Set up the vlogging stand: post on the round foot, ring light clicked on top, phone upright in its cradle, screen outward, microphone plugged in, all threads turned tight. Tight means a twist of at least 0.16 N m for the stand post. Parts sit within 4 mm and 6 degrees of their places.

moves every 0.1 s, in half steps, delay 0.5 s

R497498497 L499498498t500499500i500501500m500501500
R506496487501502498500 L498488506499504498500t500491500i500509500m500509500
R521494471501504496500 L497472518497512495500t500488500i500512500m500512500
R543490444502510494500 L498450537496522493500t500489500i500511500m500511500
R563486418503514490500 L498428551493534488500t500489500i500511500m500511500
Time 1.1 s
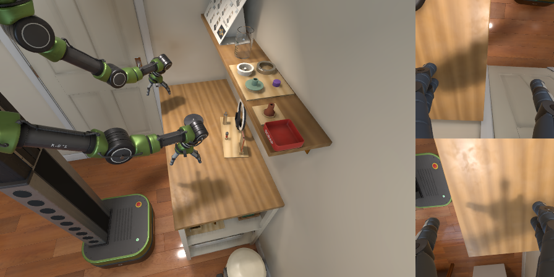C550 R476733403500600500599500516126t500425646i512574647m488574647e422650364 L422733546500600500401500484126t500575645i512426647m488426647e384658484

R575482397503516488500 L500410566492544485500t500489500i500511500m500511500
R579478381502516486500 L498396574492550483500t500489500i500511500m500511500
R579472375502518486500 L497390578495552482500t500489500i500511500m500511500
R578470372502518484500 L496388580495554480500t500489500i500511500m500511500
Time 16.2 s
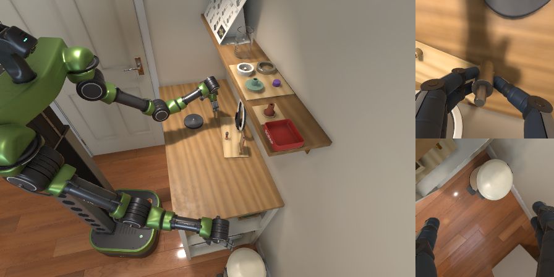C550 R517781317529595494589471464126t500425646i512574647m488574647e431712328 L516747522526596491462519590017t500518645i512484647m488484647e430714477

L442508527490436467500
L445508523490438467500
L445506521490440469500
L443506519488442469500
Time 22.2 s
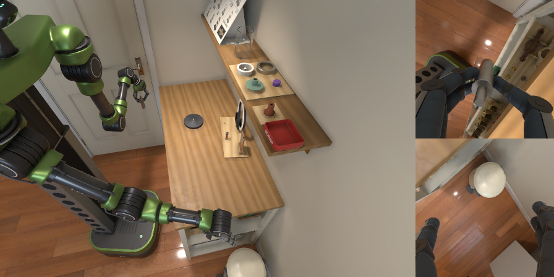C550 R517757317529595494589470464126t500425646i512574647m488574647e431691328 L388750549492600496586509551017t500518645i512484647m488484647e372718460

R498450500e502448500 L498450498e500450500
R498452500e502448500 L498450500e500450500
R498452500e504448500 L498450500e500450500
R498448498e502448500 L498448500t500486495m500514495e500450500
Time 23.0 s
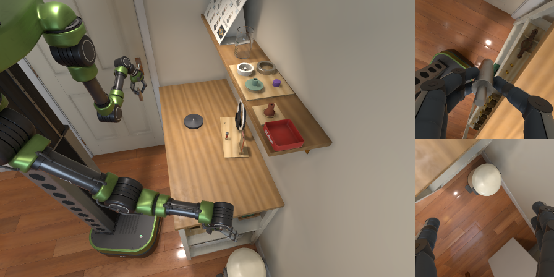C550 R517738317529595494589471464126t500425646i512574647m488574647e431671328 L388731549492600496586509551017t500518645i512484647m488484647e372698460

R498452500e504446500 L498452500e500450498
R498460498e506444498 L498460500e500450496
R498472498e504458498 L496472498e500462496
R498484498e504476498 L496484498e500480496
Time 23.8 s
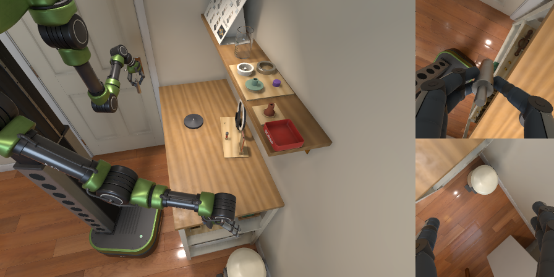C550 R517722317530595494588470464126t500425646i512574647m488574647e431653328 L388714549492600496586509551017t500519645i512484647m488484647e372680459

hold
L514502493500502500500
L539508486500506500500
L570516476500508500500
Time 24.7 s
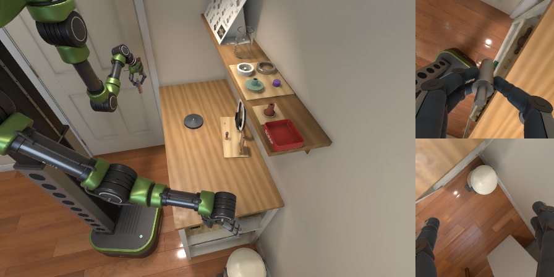C550 R517721317529595494588470464126t500425646i512574647m488574647e431652328 L392715547492600496587509549017t500519645i512484647m488484647e373680459

L629530455500514498500
L627530453500514498500
L627530451500514498500
L627530453500514498500
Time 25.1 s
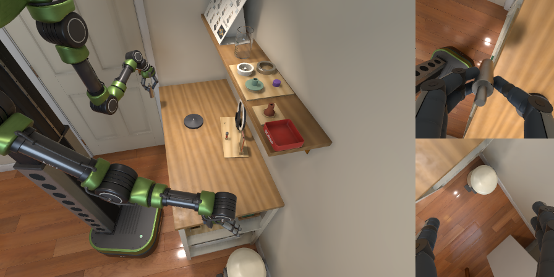C550 R517721317529595494589471464126t500425646i512574647m488574647e431652328 L413720541491600496590509542017t500519645i512484647m488484647e374680456

L629530451500512498500
L627530451500512498500
L625532451500512498500
L621532453500512498500
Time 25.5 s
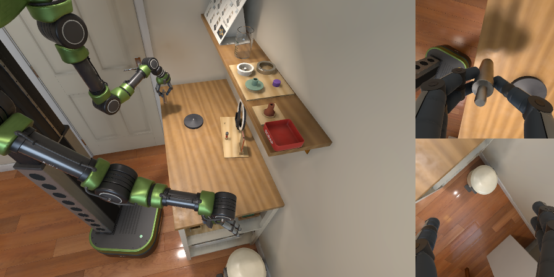C550 R517721317529595494589471464126t500425646i512574647m488574647e431652328 L440727532491600497594509533017t500519645i512484647m488484647e377679458

L605532458500510498500
L584532465500508498500
L553532477
L531528486
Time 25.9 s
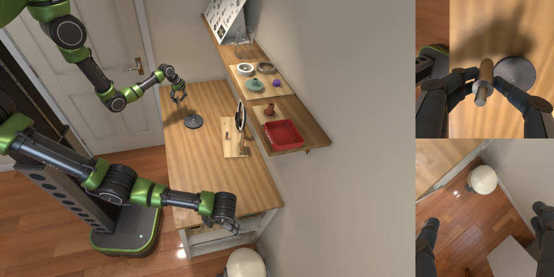C550 R517721317529595494589471464126t500425646i512574647m488574647e431652328 L463733523491600498596509525017t500519645i512484647m488484647e386678463

L510518495
hold
hold
hold
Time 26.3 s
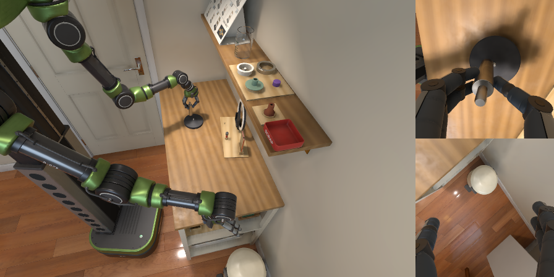C550 R517721317529595494589471464126t500425646i512574647m488574647e431652328 L480740516491600499598509520017t500519645i512484647m488484647e396675466

L498500498
L500504498498500498500
L500508498496502498500
L498510500
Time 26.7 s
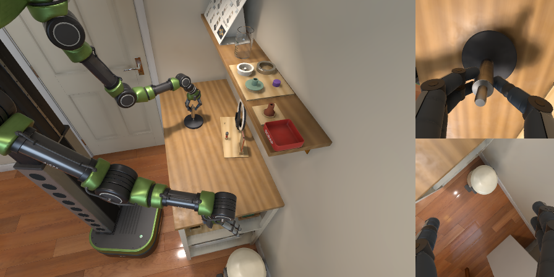C550 R517721317529595494589471464126t500425646i512574647m488574647e431652328 L482742516491600499598509520017t500519645i512484647m488484647e397675466

L498510500
L498510498
L498510498
L498510498
L498510500
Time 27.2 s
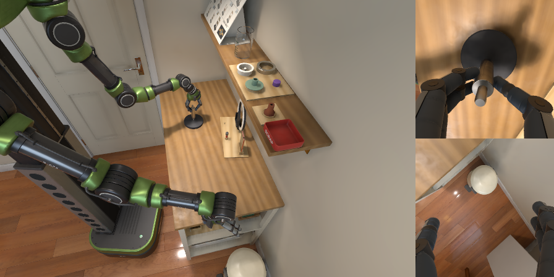C550 R517721317529595494589471464126t500425646i512574647m488574647e431652328 L482744515492600497598508519017t500519645i512484647m488484647e397675467

L498510500
L498510500
hold
L498496500
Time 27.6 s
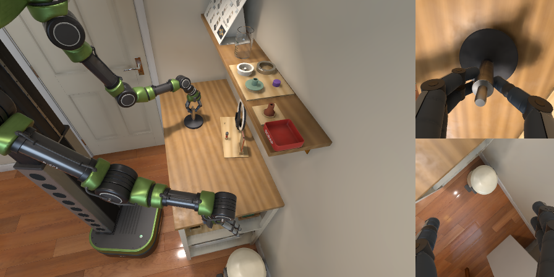C550 R517721317529595494589471464126t500425646i512574647m488574647e431652328 L482746515492600497598508519017t500519645i512484647m488484647e397675467

hold
L498498500
hold
hold
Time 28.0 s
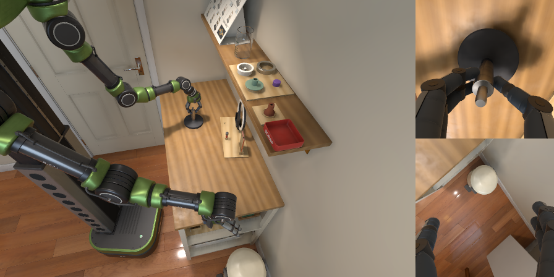C550 R517721317529595494589471464126t500425646i512574647m488574647e431652328 L482748516492600497598508519017t500519645i512485646m488484647e398675467

hold
L498498500500510500500
L498498498500524500500
L498498498500552500500t500487496i500511496m500512495
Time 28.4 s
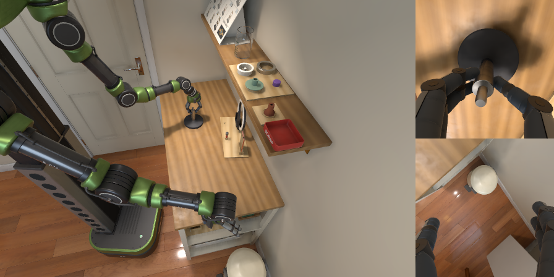C550 R517721317529595494589471464126t500425646i512574647m488574647e431652328 L482748516492600497598508519017t500519645i512485646m488484647e398675467

L498498498500578500500
L498498498500606500500i500510496
L498498498500626500500
L498498498500636500500t500487496m500511496
L498498496500640498500
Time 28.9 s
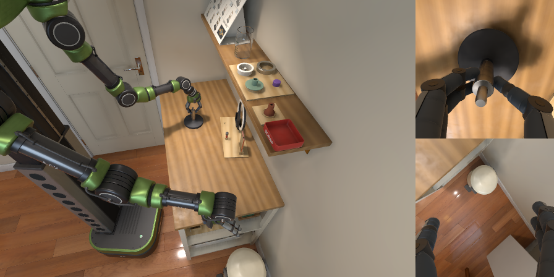C550 R517721317529595494589471464126t500425646i512574647m488574647e431652328 L482748515492600498599508510017t500519645i512485646m488484647e398674468

L498498496500642498500
L498498498500642500500
L498498498500642502500
L498498498500642502500
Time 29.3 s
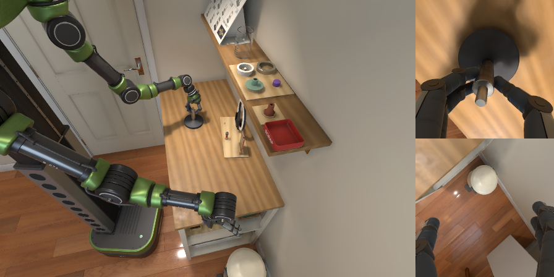C550 R517721317529595494589471464126t500425646i512574647m488574647e431652328 L482748515492600504584509446018t500519645i512485646m488484646e404671474

L498498498500642502500
L496498498502642500500
L496498498502642500500
L496498498502642500500
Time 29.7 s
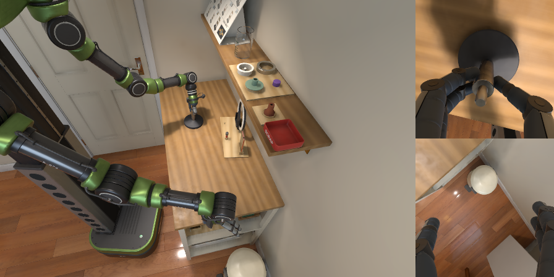C550 R517721317529595494589471464126t500425646i512574647m488574647e431652328 L482748515499600509511509401018t500519645i512485646m488484647e415664480

L498498500502642500500
L498498500504642500500
L498498500504642500500
L498498500504644498500
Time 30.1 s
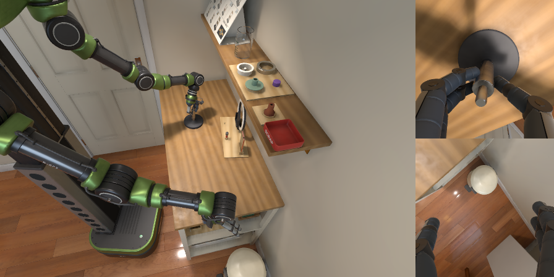C550 R517721317529595494589471464126t500425646i512574647m488574647e431652328 L482748515506600506431509429018t500519645i512485646m488484647e422659481

L498498500504644498500
L498498500504644498500
L498498500504642498500
L500498500502642498500
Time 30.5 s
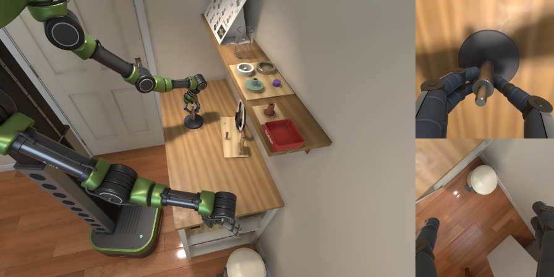C550 R517721317529595494589471464126t500425646i512574647m488574647e431652329 L482748515510600500400510497018t500519645i512485646m488484647e422661477

L500498498502644498500
L500498498502642496500
L500498498502636496500
L500498498502628496500t500487495i500509497m500510496
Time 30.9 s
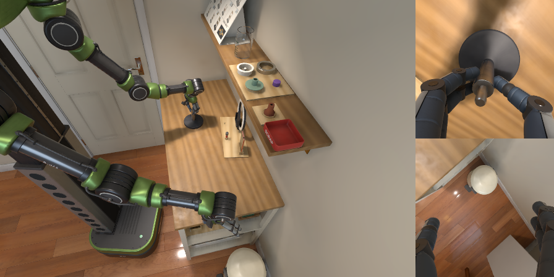C550 R517721317529595494589471464126t500425646i512574647m488574647e431652328 L482748515507600493435510575018t500519645i512485646m488484647e413668470

L500498500502596496500
L500496500502552496500
L498496500
hold
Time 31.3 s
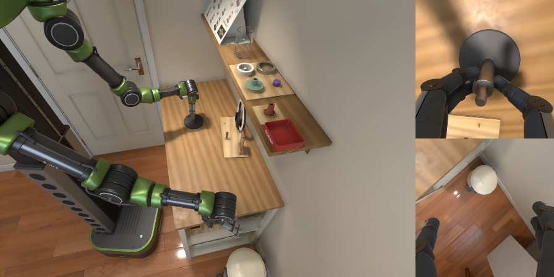C550 R517721317529595494589471464126t500425646i512574647m488574647e431652328 L482748515499599490517510598018t500520646i512485646m488485647e403673466

hold
L498496498500498498500t500489496i500508497m500510496
L498498498500492498500t500495499i500504499m500504499
L498498498500474500500t500501500i500499500m500499500
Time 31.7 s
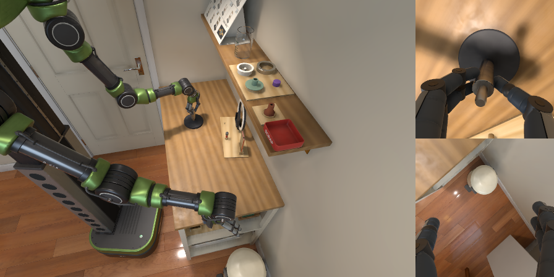C550 R517721317529595494589471464126t500425646i512574647m488574647e431652328 L482748516494600493571509570018t500519645i512485646m488484647e398675465

L496498500498452502500t500502500i500498500m500498500
L496498498496416502500t500503500i500497500m500497500
L496498498496386502500t500503500i500496500m500496500
L496498500496368502500t500504500i500494500m500495500
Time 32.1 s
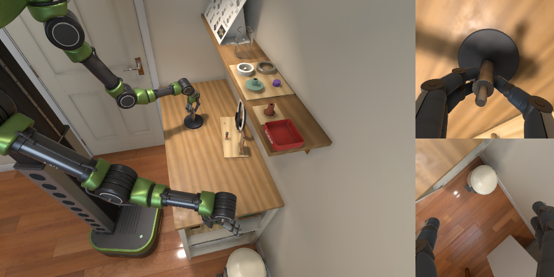C550 R517721317529595494589471464126t500425646i512574647m488574647e431652328 L482748516495600493572508569018t500519645i512485646m488484647e398675465

L498498500496362502500
L498496500496360500500t500501500
L498496500496360500500t500499500
L496496498496362498500
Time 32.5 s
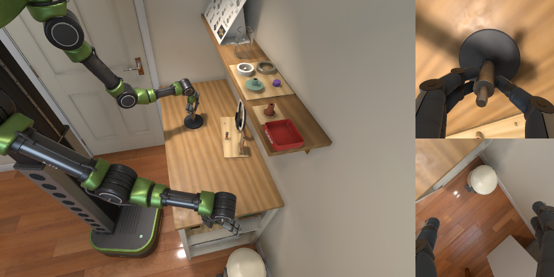C550 R517721317529595494589471464126t500425646i512574647m488574647e431652328 L482748515496599490551510586023t500523646i512483647m488482647e400674465

L496496498496362498500
L496498498496362496500
L498498498496362496500
L498498498498362496500
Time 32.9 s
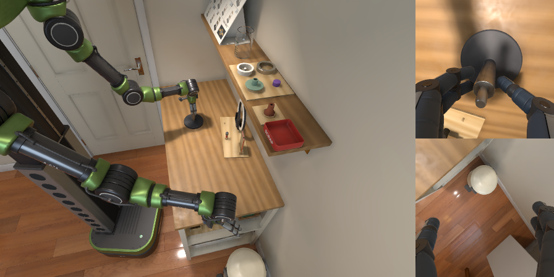C550 R517721317529595494589471464126t500425646i512574647m488574647e431652328 L482748515507599488459514590032t500526646i512477647m488477647e410670469

L498496496498362496500
L498496496500360496500
L498498496500362496500
L498498498502362496500
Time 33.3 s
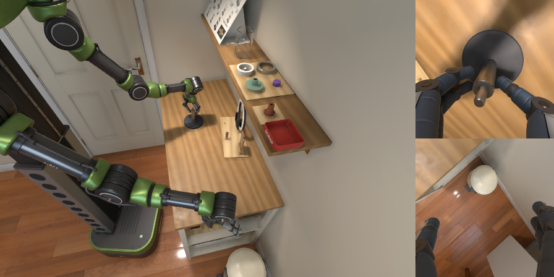C550 R517721317529595494589471464126t500425646i512574647m488574647e431652328 L482748515517598497405517527031t500525646i512477647m488477647e415666473

L500498498502362496500
L500496498502360498500
L500498498502360498500
L500498500504360500500
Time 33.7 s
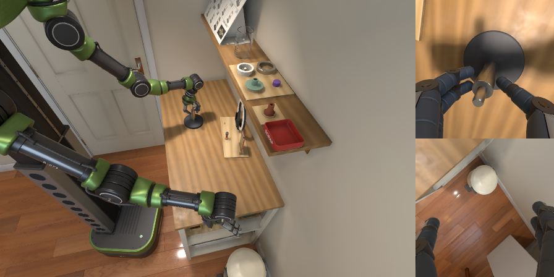C550 R517721317529595494589471464126t500425646i512574647m488574647e431652328 L482748515517598510413520454031t500525646i512477647m488477647e416665475

L500498500504362500500
L500498500504362502500
L502496500504362502500
L500498500504362502500
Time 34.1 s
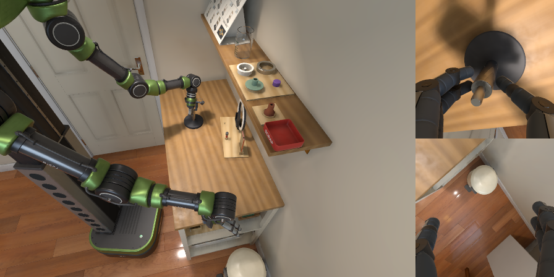C550 R517721317529595494589471464126t500425646i512574647m488574647e431652328 L482748515504597522479522405031t500525646i512477647m488477647e412667475

L500498502502362502500
L500498502502362504500
L500496502500368504500
L500498502500410502500
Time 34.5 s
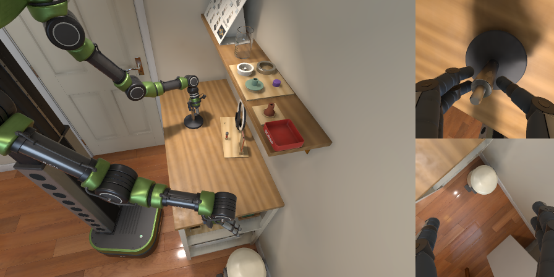C550 R517721317529595494589471464126t500425646i512574647m488574647e431652328 L482748515484597519559525423031t500525646i512477647m488477647e409669473

L498498500500456500500
hold
hold
hold
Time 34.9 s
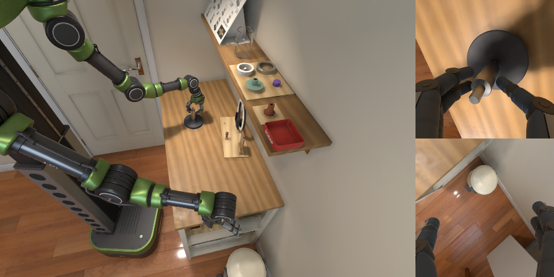C550 R517721317529595494589471464126t500425646i512574647m488574647e431652328 L482748515471596498596529506031t500525646i512477647m488477647e409669472

L498498498
hold
Lt500495500i500505500m500506500
hold
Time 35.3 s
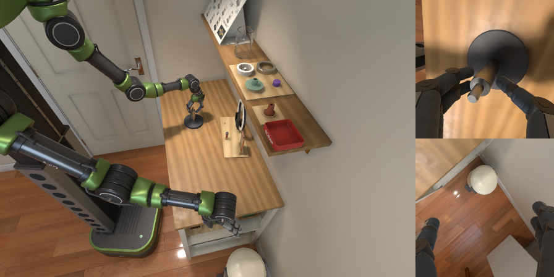C550 R517721317529595494589471464126t500425646i512574647m488574647e431652328 L483748515473596489590529534031t500525646i512477647m488477647e409669472

L498498498500504500500t500494500i500505500m500506500
L498498498500512500500t500497500i500505500m500505500
L498498498500532500500t500497499i500502499m500503499
L496498496500558500500t500492497i500506498m500506498
L496498494500590500500t500487495i500509496m500509496
L496498494500616500500t500486494i500510496
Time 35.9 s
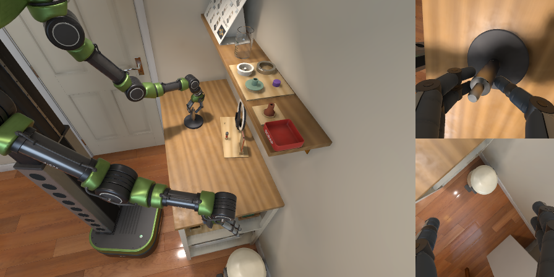C550 R517721317529595494589471464126t500425646i512574647m488574647e431652328 L483748515473596489590529533023t500521646i512480647m488481647e409669472

L496498494500632498500t500486495i500510497m500509497
L494498494500640498500
L492496494500642498500m500510497
L492496496500642500500
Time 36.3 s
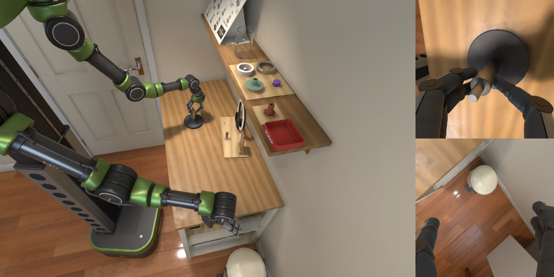C550 R517721317529595494589471464126t500425646i512574647m488574647e431652328 L483748515471596497595529510020t500520646i512482647m488483647e409669472

L494498498500642500500
L494498500500642500500
L494496500500642500500
L494496502500642500500
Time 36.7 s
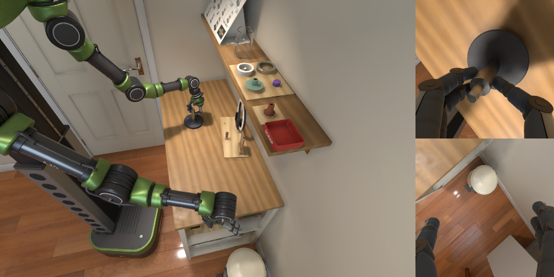C550 R517721317529595494589471464126t500425646i512574647m488574647e431652328 L482748515478596519573529438019t500519645i512482646m488484646e408670472

L496496502502642500500
L496496504502642500500
L498496504502642500500
L498496504502642500500
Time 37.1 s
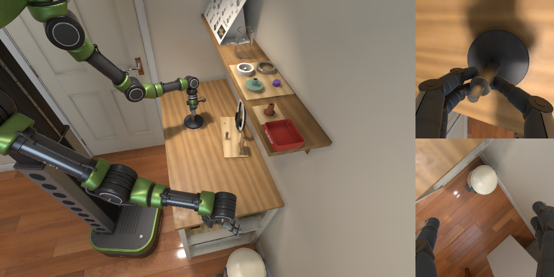C550 R517721317529595494589471464126t500425646i512574647m488574647e431652328 L482748515502596529497529404019t500519645i512482647m488484647e408670472

L500496504502642500500
L502496504502644500500
L502496502504644500500
L504496502504644498500
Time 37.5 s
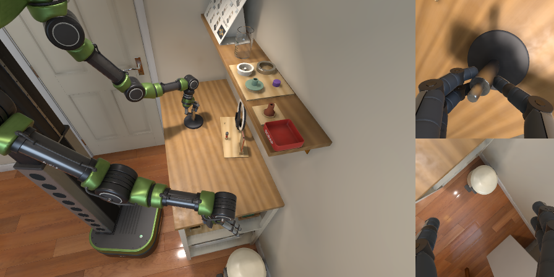C550 R517721317529595494589471464126t500425646i512574647m488574647e431652328 L481748515524595517424530442019t500519645i512482647m488484647e408670472

L504496500504644498500
L504496500502644498500
L504496498502644498500
L504498496502642498500
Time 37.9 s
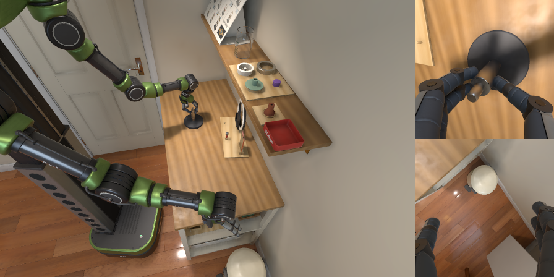C550 R517721318529595494589471464126t500425646i512574647m488574647e431652328 L481748516529595492407530522019t500519645i512483647m488484647e409669473

L504498496502642498500
L504496494502642498500
L502496494502616496500
L500496496502570496500
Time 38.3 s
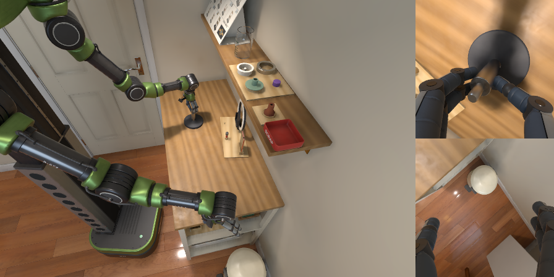C550 R517721318529595494589471464126t500425646i512574647m488574647e431652328 L482748516512595472459530586019t500520645i512483647m488484647e409669473

hold
hold
hold
hold
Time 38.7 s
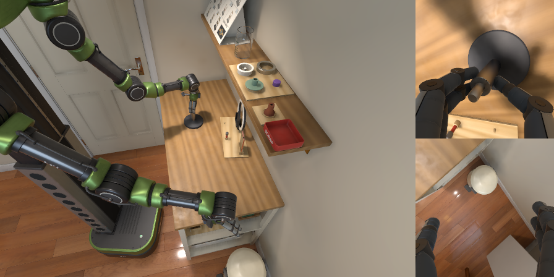C550 R517721317529595494589471464126t500425646i512574647m488574647e431652328 L482748516486595473541530586019t500520645i512483646m488485647e409669472

L496496498500500500500
hold
hold
hold
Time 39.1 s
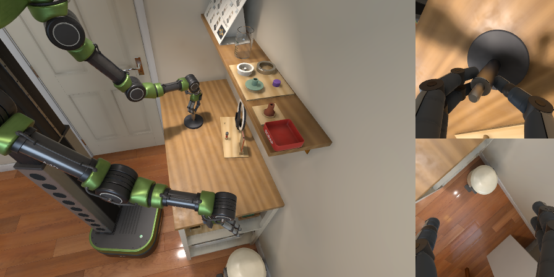C550 R517721317529595494589471464126t500425646i512574647m488574647e431652328 L482748516482596477558529576019t500520645i512483646m488485647e409669472

L498496498500496498500t500492497i500505498m500505498
L498496498500490498500t500499500i500501500m500501500
L496496500498472498500t500501500i500499500m500499500
L496498500498450498500t500502500i500497500m500497500
L494498500498416500500t500503500i500496500m500496500
L494498500500390500500t500503500i500496500m500496500
L494498500500372500500i500497500
L494498500500366500500
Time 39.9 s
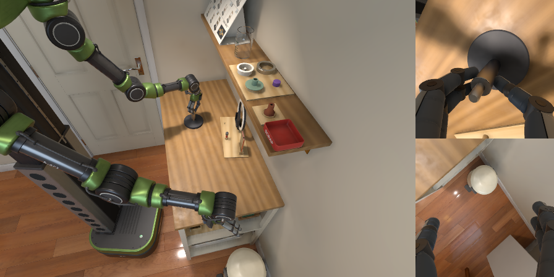C550 R517721317529595494589471464126t500425646i512574647m488574647e431652328 L482748516483596476555529578021t500521646i512483647m488484647e409670472

L494498498500364502500t500499500i500498500m500497500
L494498498500366502500
L494498498500366502500
L496498496500366500500
